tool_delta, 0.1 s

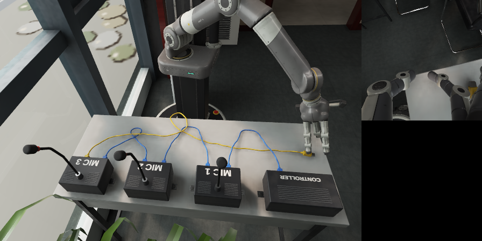R 532 789 621, 46 88 -8, -39 12 -91, 27, tips 0 -26 175, 30 124 157, 0 24 178, -30 128 154. Base. Camera 831, -6 74 67, 100 8 0

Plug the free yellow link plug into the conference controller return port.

R496480502501500501501t500500500i500500500m500500500r500500499 B500500500
